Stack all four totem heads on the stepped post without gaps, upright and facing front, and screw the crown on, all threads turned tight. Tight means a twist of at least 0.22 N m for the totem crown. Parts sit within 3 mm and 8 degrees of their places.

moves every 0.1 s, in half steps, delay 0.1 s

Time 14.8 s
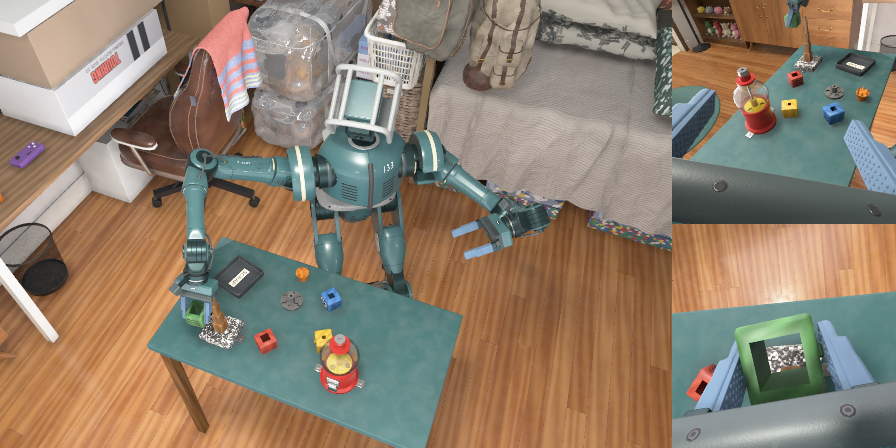C549 R396842458489591461403499526056e395783554 L580793488406529480491537592110e634831551

B469461500
B470463501
R500498500 B472464501
B474466501
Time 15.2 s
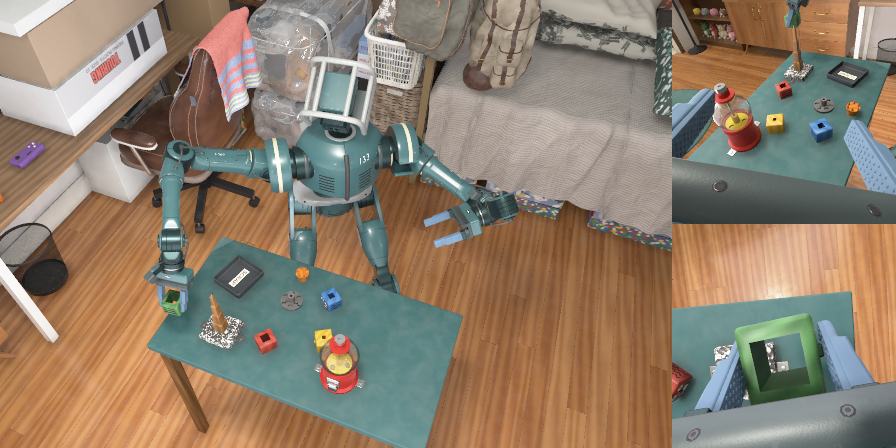C549 R378842467489591461403500525056e377783563 L562793498406529479491537592110e616831561

B476469500
B477472501
B480476501
B483479501
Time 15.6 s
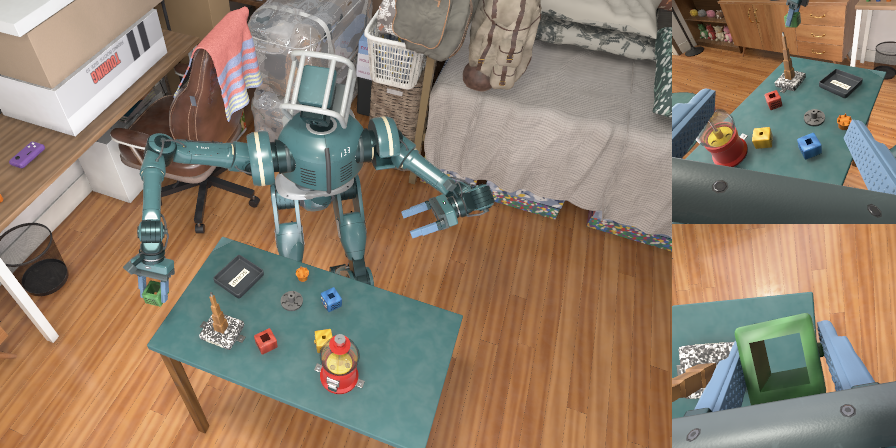C549 R363842475489591461403500525056e362783571 L547793506407529479491537592110e601831569

B487483500
B490487500
B493492500
B497496500
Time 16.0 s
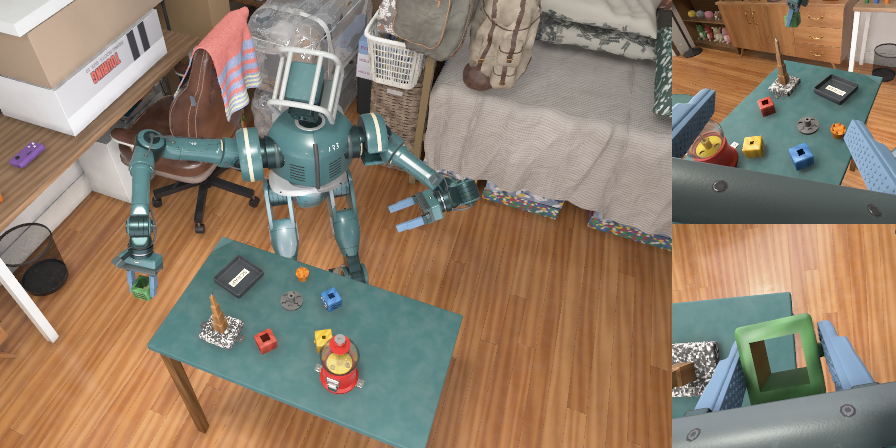C549 R354842479489591461403500525056e353783575 L539793510407529479491537592110e593831573

hold
hold
hold
hold
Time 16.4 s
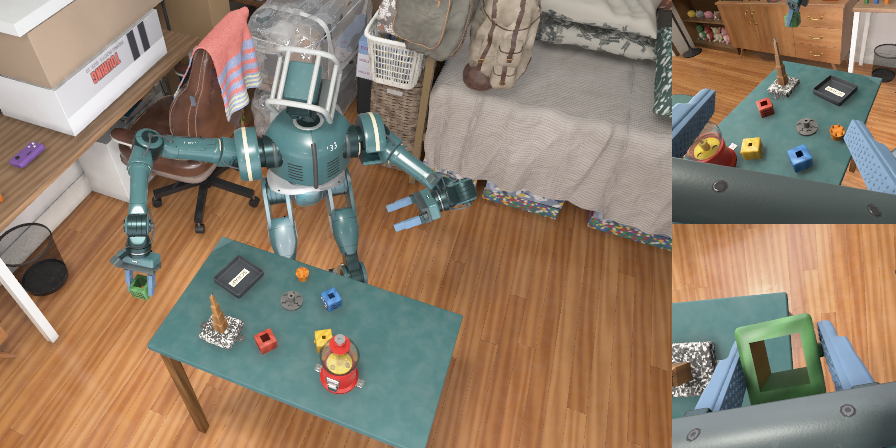C549 R354842479489591461403499525056e352783575 L538793510407529479491537592110e592831574

hold
R501502501500494500500
R503504503500488500500
R506510509500476500500
R510516513500468500500
